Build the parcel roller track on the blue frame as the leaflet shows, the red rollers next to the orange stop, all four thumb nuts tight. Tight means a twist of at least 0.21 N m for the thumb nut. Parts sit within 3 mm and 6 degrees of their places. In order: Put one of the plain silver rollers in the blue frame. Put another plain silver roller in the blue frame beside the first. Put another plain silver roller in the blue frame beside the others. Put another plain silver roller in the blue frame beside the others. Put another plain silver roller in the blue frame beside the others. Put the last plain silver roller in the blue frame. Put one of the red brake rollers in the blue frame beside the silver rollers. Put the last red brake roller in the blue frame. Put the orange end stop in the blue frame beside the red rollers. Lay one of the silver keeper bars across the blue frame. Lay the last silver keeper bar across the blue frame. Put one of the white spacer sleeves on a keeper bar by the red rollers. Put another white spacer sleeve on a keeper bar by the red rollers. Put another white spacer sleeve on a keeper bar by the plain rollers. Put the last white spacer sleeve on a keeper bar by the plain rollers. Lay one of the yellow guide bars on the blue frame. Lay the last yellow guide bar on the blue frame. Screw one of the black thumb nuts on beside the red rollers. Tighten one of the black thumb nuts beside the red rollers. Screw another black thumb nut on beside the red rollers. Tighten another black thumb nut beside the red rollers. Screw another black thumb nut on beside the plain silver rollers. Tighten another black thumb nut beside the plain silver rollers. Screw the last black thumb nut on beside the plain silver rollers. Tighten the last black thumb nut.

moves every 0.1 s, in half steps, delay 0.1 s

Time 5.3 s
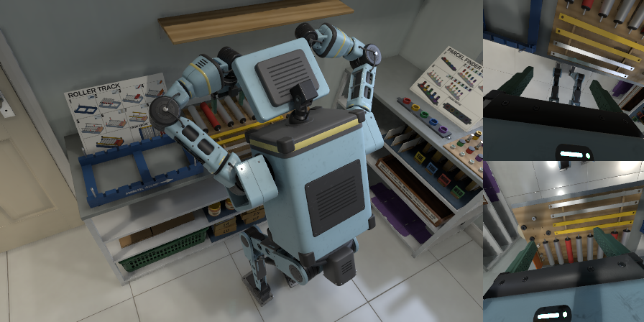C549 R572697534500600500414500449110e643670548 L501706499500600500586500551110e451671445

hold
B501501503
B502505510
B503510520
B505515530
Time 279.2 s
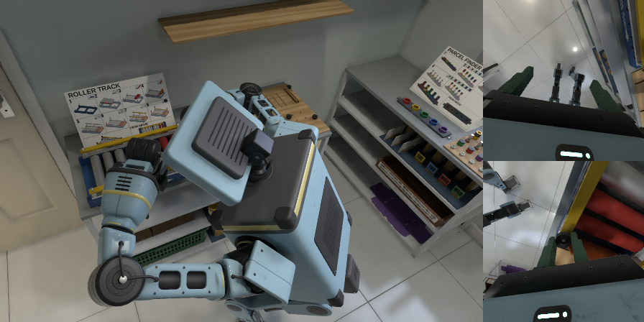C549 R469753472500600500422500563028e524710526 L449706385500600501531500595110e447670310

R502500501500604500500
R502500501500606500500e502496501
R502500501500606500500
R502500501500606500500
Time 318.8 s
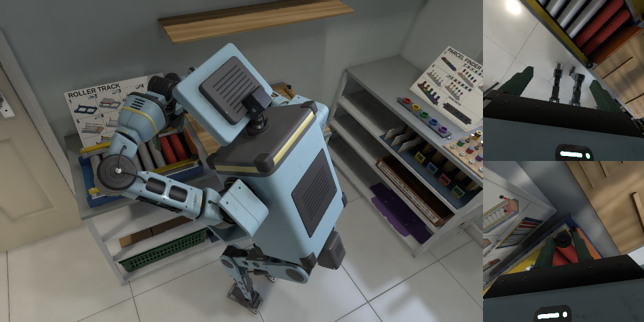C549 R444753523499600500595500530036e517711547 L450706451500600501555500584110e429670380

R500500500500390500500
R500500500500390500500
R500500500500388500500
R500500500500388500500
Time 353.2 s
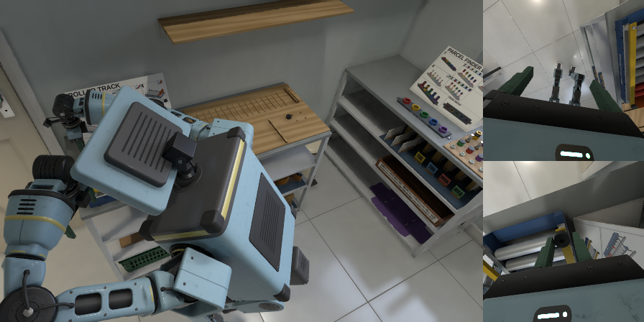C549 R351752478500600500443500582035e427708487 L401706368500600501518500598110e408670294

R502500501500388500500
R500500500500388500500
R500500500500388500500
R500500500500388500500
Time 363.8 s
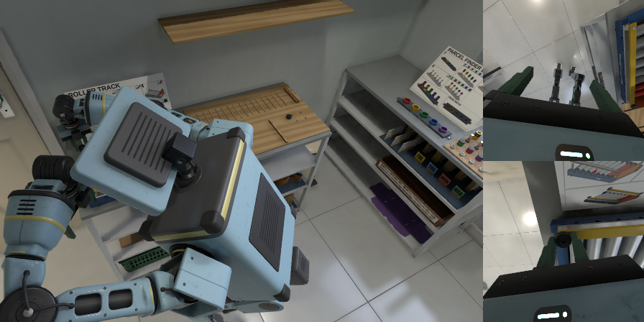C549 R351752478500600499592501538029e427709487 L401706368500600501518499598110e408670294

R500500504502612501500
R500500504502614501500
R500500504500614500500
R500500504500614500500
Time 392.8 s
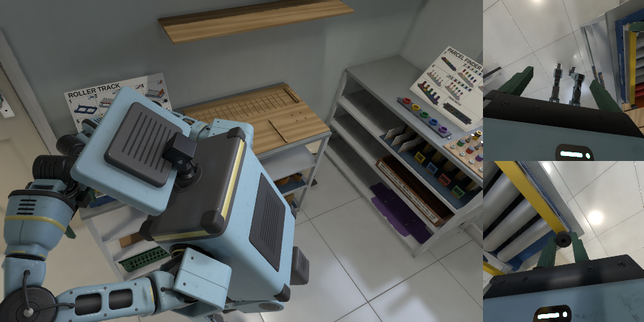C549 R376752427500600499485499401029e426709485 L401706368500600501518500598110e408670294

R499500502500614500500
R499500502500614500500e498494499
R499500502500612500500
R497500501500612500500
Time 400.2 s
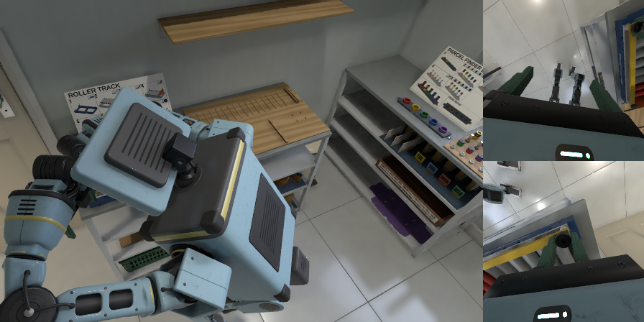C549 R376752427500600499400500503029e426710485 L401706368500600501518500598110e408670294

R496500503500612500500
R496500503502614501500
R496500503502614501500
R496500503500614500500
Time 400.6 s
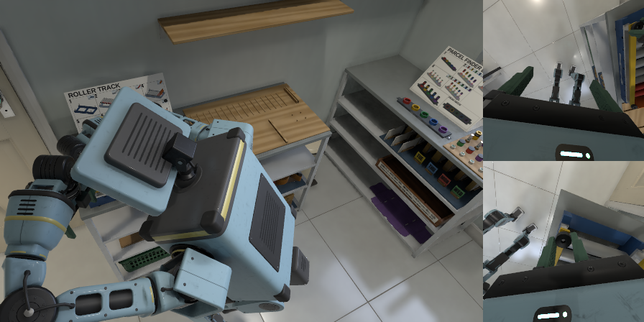C549 R376752427500600500435500576029e426711485 L401706368500600501518499598110e408670294

R496500503500612500500
R496500503502614501500e500496500
R496500503502614501500
R496500503502612501500
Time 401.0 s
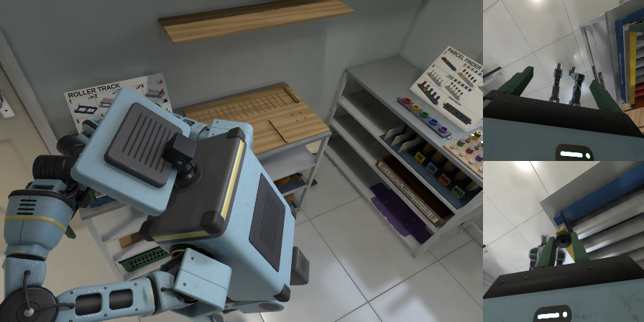C549 R376752427500600500502500600029e426711485 L401706368500600501518500598110e408670294

R496500503502612501500
R496500503502614501500
R496500503502614501500
R496500503502612501500
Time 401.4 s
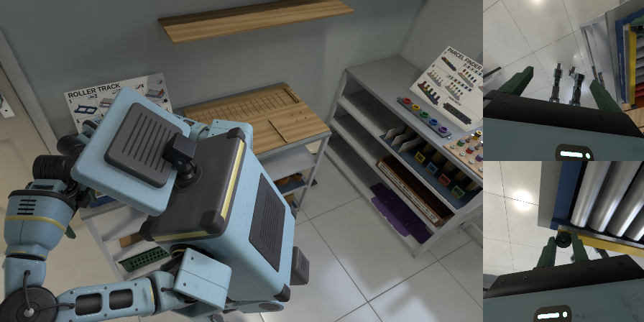C549 R376752427500600500575500566029e426712484 L401706368500600501518499598110e408670294

R498500504502612501500
R498500504500614500500
R498500504500614500500
R496500503500606500500
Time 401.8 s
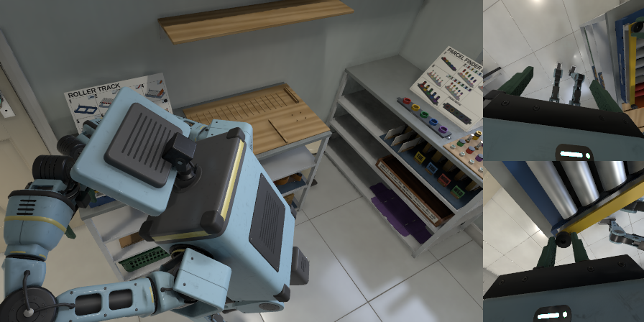C549 R376752427500600499598500479029e426714484 L401706368500600501518499598110e408670294

R496500503501566498500
R498498504501524498500
hold
hold
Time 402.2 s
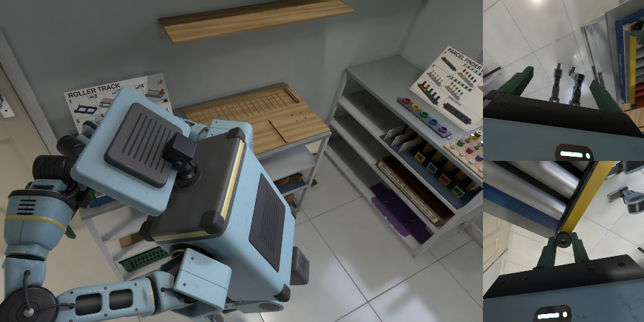C549 R376752427500600499592500460029e426714484 L401706368500600501518499598110e408670294

R500500500
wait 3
R499500502500454500510
R498498504500408500507
R497498501500390500500e500470504
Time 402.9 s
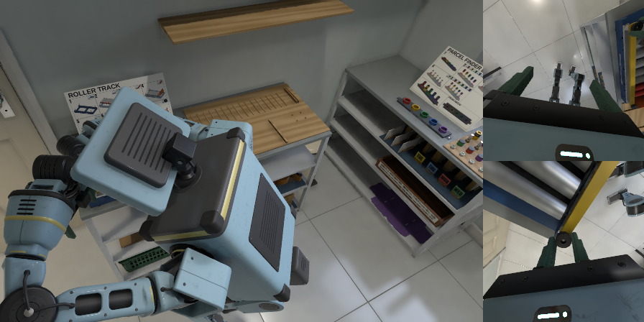C549 R376752427500600500598500481039e426714484 L401706368500600501518500598110e408670294

R498500499500388500500
R500500500499388502500
R502500501499388502500
R500500500500386500500
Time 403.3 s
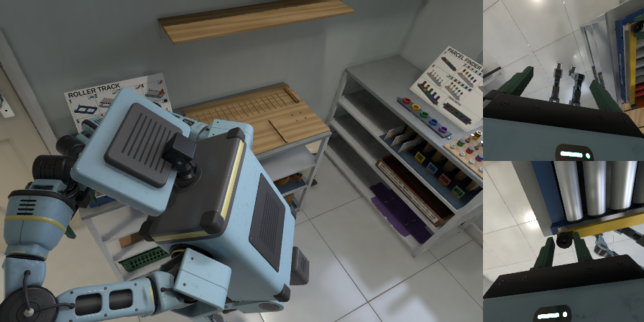C549 R376752427500600500574500568036e426710485 L401706368500600501518500598110e408670294

R500500500500388500500
R500500500500388500500
R500500500500388500500
R500500500500388500500
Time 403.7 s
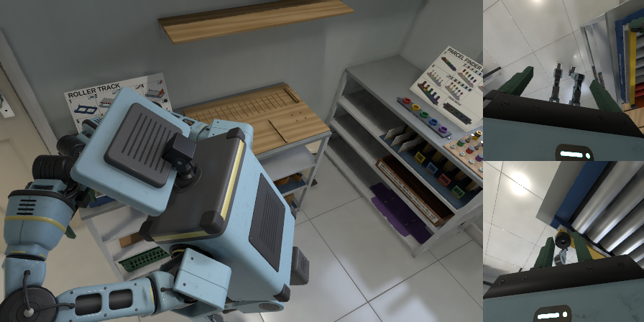C549 R376752427500600500510500600036e426710485 L401706368500600501518500598110e408670294

R500500500500388500500
R500500500500388500500
R500500500500388500500
R500500500500388500500
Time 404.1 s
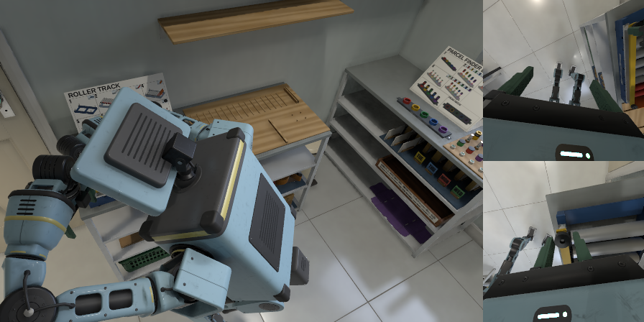C549 R376752427500600500433500574036e426710485 L401706368500600501518500598110e408670294

R500500500500388500500
R500500500498388499500e503494504
R500500500498388499500
R500500500500388500500
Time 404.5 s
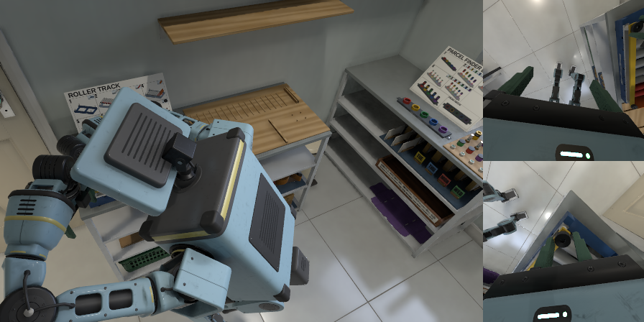C549 R376752427500600499400500501036e426709485 L401706368500600501518500598110e408670294

R500502500500388500500
R500500500500388500500
R500500500500388500500
R500500500500386500500
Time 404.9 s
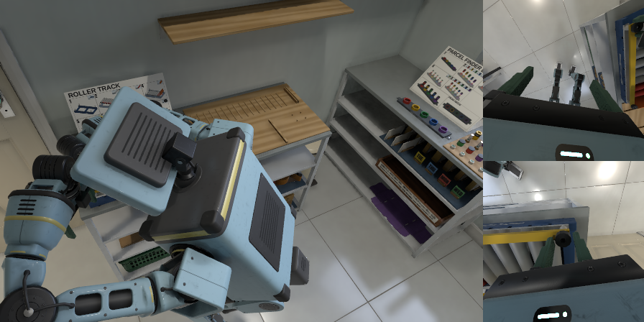C549 R376752427500600500440500420036e426709485 L401706368500600501518500598110e408670294

R500500500500388500500
R500500500500388500500
R500500500500388500500
R500500500500388500500
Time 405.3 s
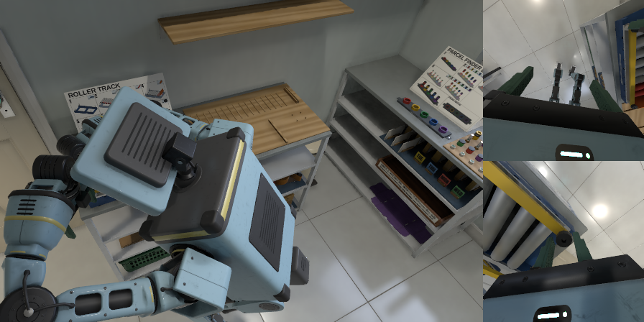C549 R376752427500600500509500400036e426709485 L401706368500600501518500598110e408670294

R500500500500396500500
R500500500500434500500
R500500500500474500500
hold
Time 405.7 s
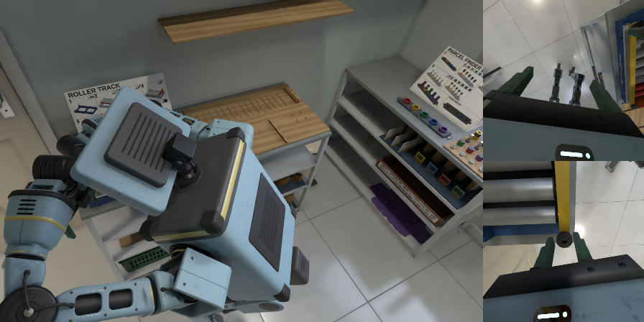C549 R376752427500600500563500423036e426709485 L401706368500600501518500598110e408670294

hold
R500500500500548500489
R500500500500594500500e498494499
R500500500500612500500
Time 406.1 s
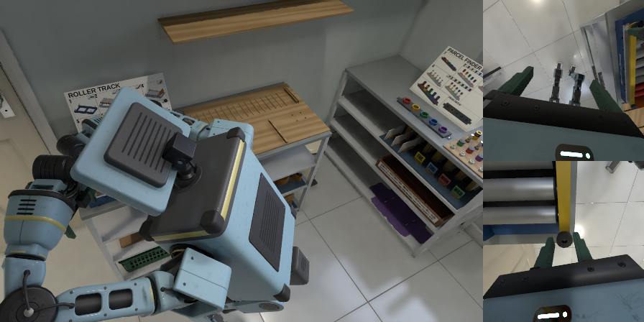C549 R376752427500600499545499411029e426708485 L401706368500600501518500598110e408670294

R496500503500614500500
R496500503500614500500
R496500503500612500500
R496500503500614500500
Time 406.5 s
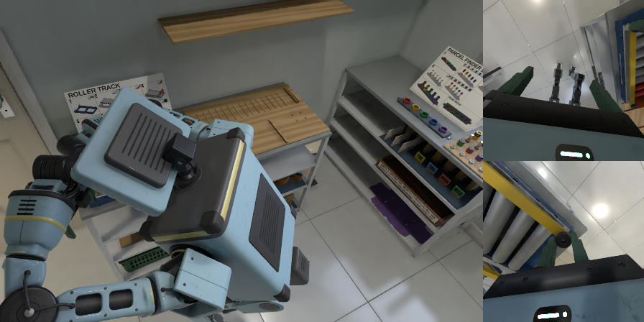C549 R376752427500600499465499406028e426709485 L401706368500600501518499598110e408670294

R496500503502614501500
R496500503502614501500
R496500503502614501500
R496500503500614500500
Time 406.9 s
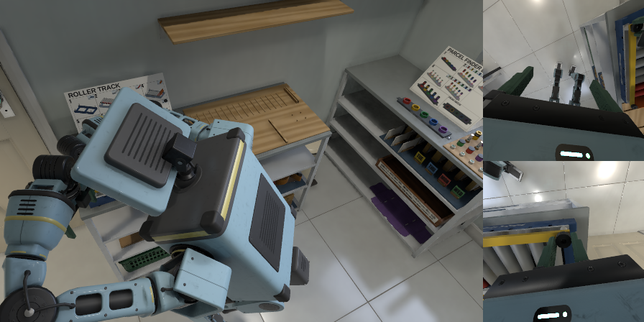C549 R376752427500600499404499473028e426709485 L401706368500600501518500598110e408670294

R496500503500614500500
R498500504500614500500e500496500
R498500504503614499500
R498500504501614498500
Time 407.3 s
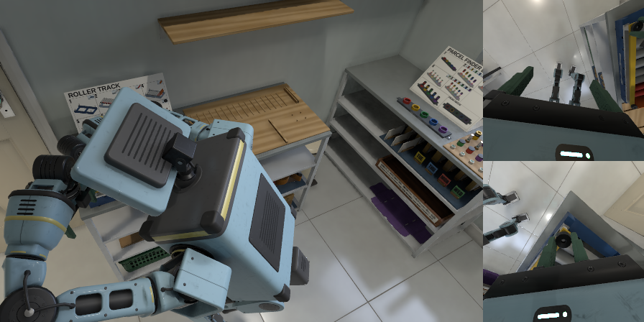C549 R376752427500600499415500553028e426709485 L401706368500600501518499598110e408670294

R496500503500614500500
R496500503500614500500
R498500504500612500500
R498500504500612500500
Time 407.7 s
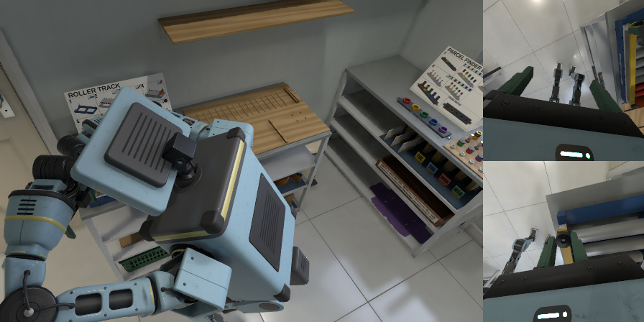C549 R376753427500600499482500598028e426710485 L401706368500600501518500598110e408670294

R498500504500614500500
R498500504500614500500e498496499
R496500503501612498500
R498500504501614498500
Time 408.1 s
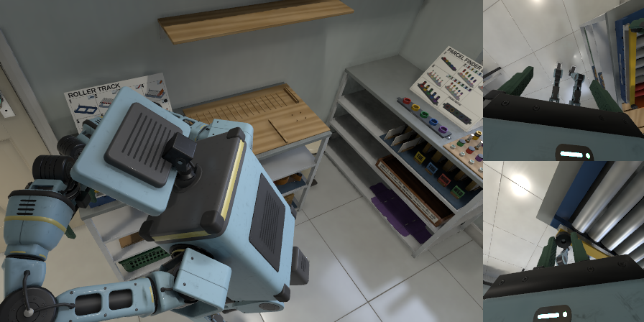C549 R376753427500600499560500580028e426710485 L401706368500600501518500598110e408670294

R498500504502614501500
R498500504502614501500
R498500504502614501500
R497500501500614500500
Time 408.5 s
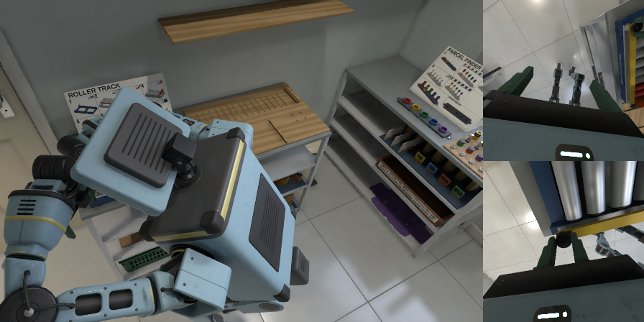C549 R376753427500600499598500520028e426711485 L401706368500600501518499598110e408670294

R497500501500606500500
R497500501501566498500
R496500503501526498500
R498500504500506500500
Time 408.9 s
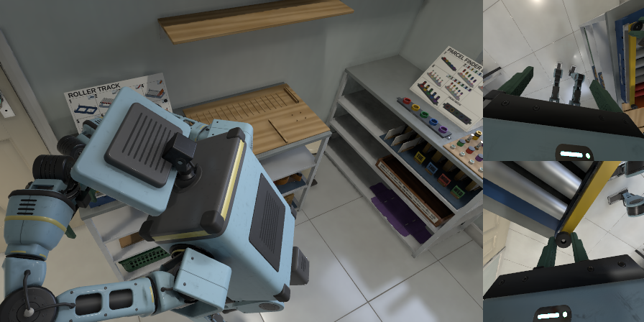C549 R376753427500600500592500460028e426712484 L401706368500600501518500598110e408670294

hold
hold
R497500501500454500510
R497500501500408500507
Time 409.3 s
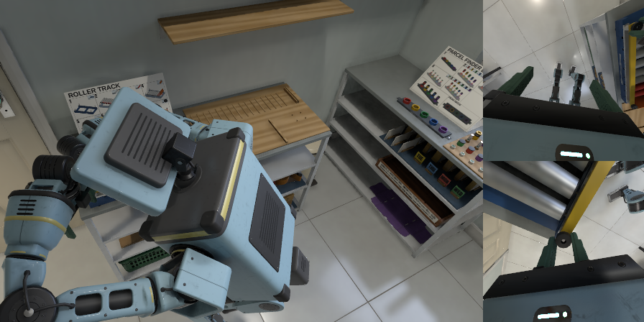C549 R376753427500600500596500471034e426712484 L401706368500600501518500598110e408670294

R499500502500388500500
R500500500500386500500
R500500500499388502500
R500500500499388502500e501490503
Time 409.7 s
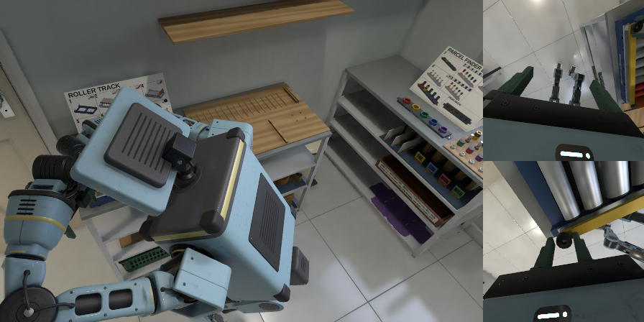C549 R376753427500600500586500551035e426711485 L401706368500600501518500598110e408670294

R500500500500388500500
R500498500500388500500
R500500500500388500500
R500500500500388500500
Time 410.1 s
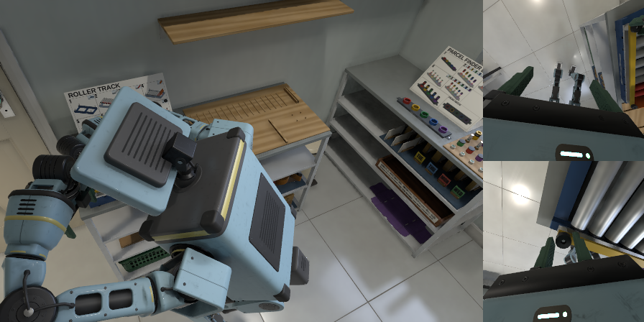C549 R376753427500600500531500595035e426710485 L401706368500600501518500598110e408670294

R500500500500388500500
R500500500499388502500
R500500500499388502500
R500500500500390500500
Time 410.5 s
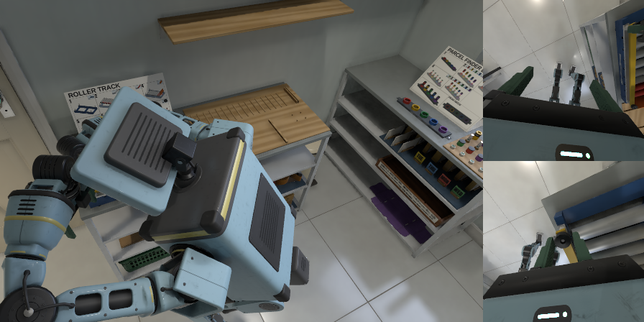C549 R376753427499600500450500587035e426710485 L401706368500600501518500598110e408670294

R500500500500388500500
R500500500500388500500
R499500502500388500500
R499500502500388500500
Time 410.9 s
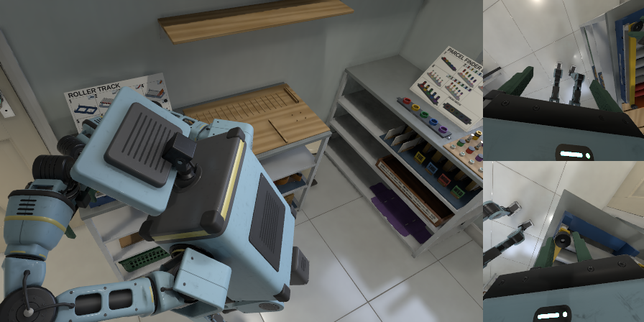C549 R376753427499600500403499523035e426709485 L401706368500600501518500598110e408670294

R500500500500388500500
R500500500500388500500
R500500500500388500500
R500500500500388500500
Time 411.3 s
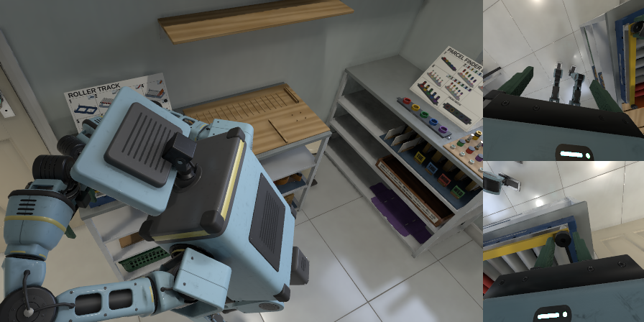C549 R376753427499600499424499435035e426709485 L401706368500600501518500598110e408670294

R500500500500388500500
R500500500500388500500
R500500500500388500500
R500500500500388500500
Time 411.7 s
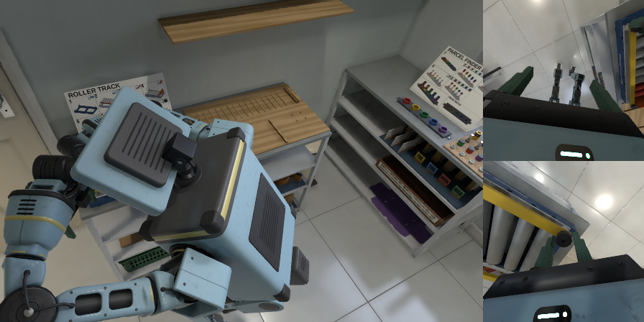C549 R376753427500600499497499400035e426709485 L401706368500600501518500598110e408670294

R500500500500388500500
R500500500500396500500
R500500500500434500500e498492499
hold
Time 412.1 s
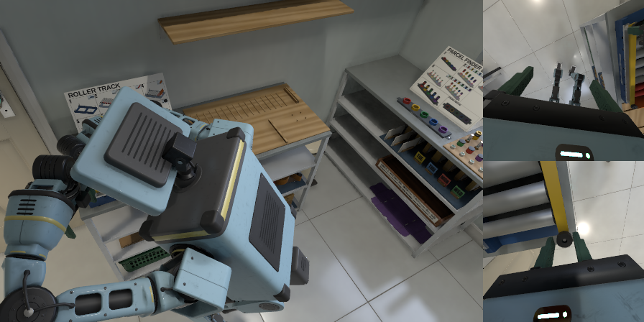C549 R376753427500600499561500421035e426708485 L401706368500600501518500598110e408670294

hold
R500498500500500500500
hold
hold
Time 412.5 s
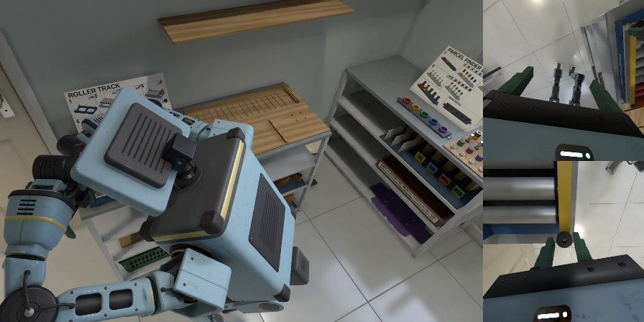C549 R376753427500600499563500422035e426708485 L401706368500600501518500598110e408670294

R500500500500544500483
R500500500500588500500
R500500500500604500500
R496500503502604501500
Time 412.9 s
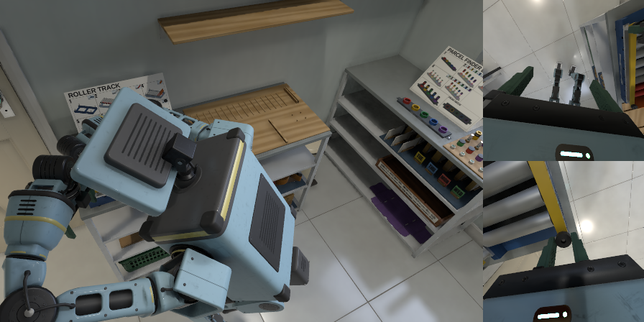C549 R376752427500600499518499402029e426708485 L401706368500600501518499598110e408670294

R497500501502606501500
R496500503500606500500
R498500504500606500500
R498500504500606500500
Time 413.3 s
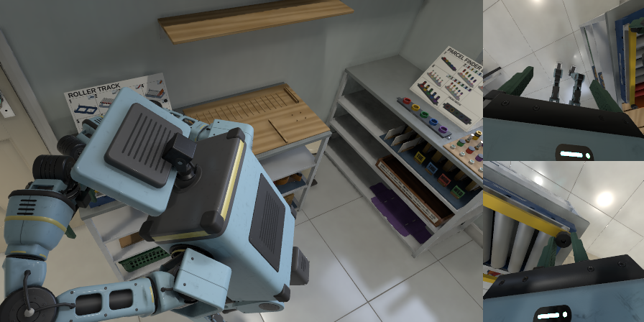C549 R376753427500600499443499418028e426709485 L401706368500600501518499598110e408670294

R496500503501606498500
R496500503501606498500e499494497
R496500503502606501500
R496500503503606499500
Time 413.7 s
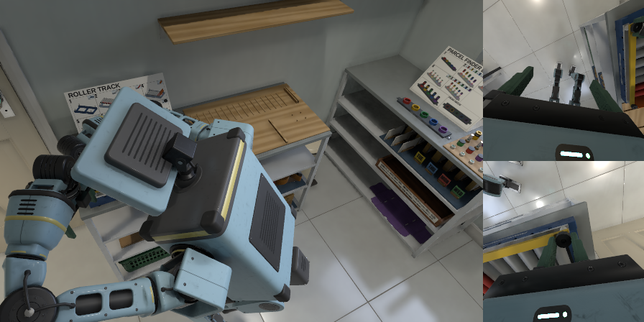C549 R376753427499600499402499481028e426709485 L401706368500600501518499598110e408670294

R496500503501608498500
R496500503500608500500
R496500503500606500500
R496500503500606500500
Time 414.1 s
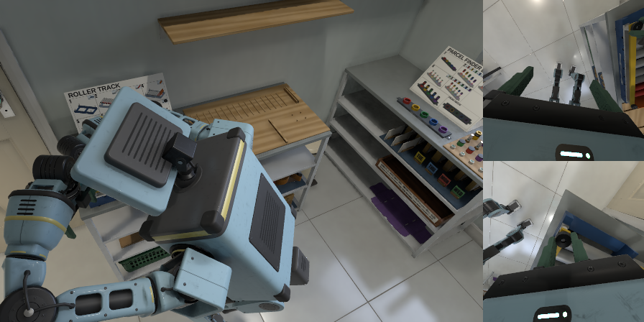C549 R376753427500600500417500556028e426709485 L401706368500600501518500598110e408670294

R496500503500606500500
R496500503500606500500
R496500503500608500500
R496500503500608500500e500498500
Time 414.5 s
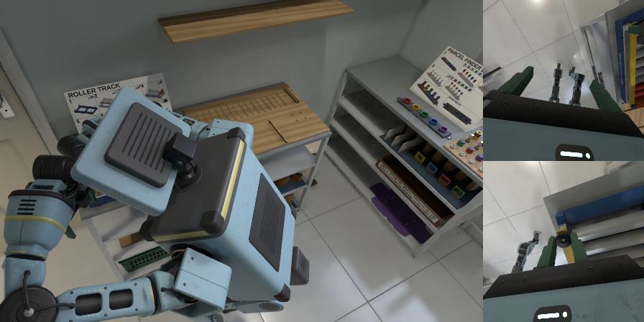C549 R376753427500600500491500600028e426710485 L401706368500600501518499598110e408670294

R496500503500606500500
R496502503500600500500
R496500503500566500500
R499500502500526500500
